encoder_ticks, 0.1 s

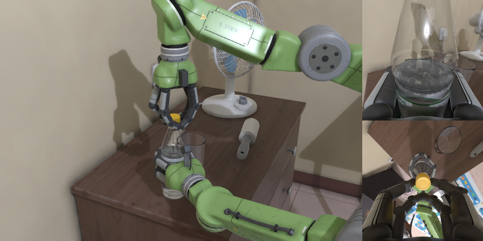R joints -19 48 52 14 120 147 -92, 652 -9 214, 0 0 -100, -62 -79 0, 24, tips 19 -19 145, 18 21 145, -18 5 145, -18 -5 145. L joints -14 -8 54 34 118 -28 -17, 708 -50 87, 80 -59 -1, -59 -80 -1, 0, tips 18 4 142, 18 -5 142, -18 -6 141, -18 4 141. Torso joints 710. Camera 270 689 593, 42 -80 -43, -89 -46 -2
1831,2590,2641,2203,3415,3719,999,24,19,-19,145,18,21,145,-18,5,145,-18,-5,145,1893,1962,2663,2441,3393,1724,1859,0,18,4,142,18,-5,142,-18,-6,141,-18,4,141,710

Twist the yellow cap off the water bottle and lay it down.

1837,2572,2671,2193,3410,3720,698,9,18,8,133,19,-16,126,-18,-29,121,-18,28,122,1897,1975,2622,2456,3432,1705,1831,0,18,-24,119,19,22,128,-17,25,120,-18,-29,116,710
